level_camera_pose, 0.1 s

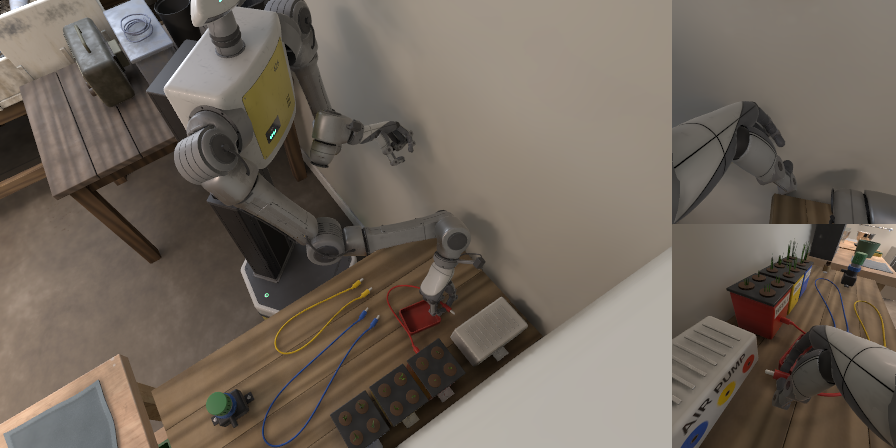R 216 1130 364, 35 90 -25, -79 14 -60, 0, tips 18 39 122, 20 63 123, 7 49 68, -11 47 60. L 121 879 712, 64 57 -51, -63 0 -78, 13, tips 16 -30 122, 18 -71 123, 7 -47 80, -11 -43 71. Base. Camera 2023, -7 86 50, 100 9 0
R554782341535590475421514440000t500500500i500500500m500500500r500500500 L530720428564557449437500422013t500500500i500500500m500500500r500500500 B500500500

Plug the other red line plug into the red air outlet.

R554783340529594480417514446000t501514495i501487493r500499500 Li500501500
